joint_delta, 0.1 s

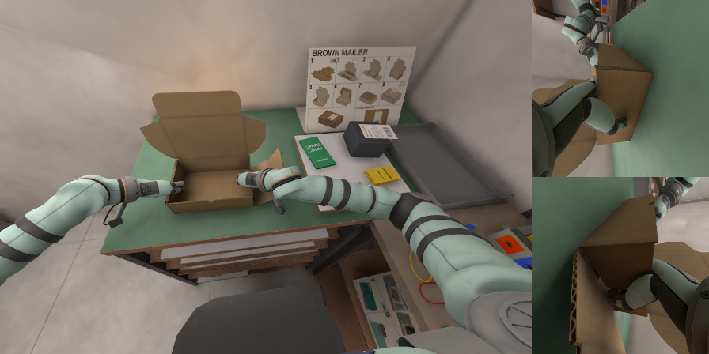R joints 52 39 -57 113 38 -61 11, 507 -14 19, 63 -5 -78, 20 98 9, 0, tips 9 29 104, 17 40 103, 2 43 106. L joints 26 63 -27 111 103 -43 -68, 497 210 28, 60 -17 -79, 5 98 -17, 4, tips 7 -33 101, 17 -49 104, 3 -51 104. Torso joints 210. Base. Head -8 44. Camera 156 -11 503, 59 -10 -80, -14 -99 2

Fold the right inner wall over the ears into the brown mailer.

R500500500499498501499503t500499500i500502500m499502500 L495493499496498501484496t507489497i500508497m500503499 B500500500 E501500
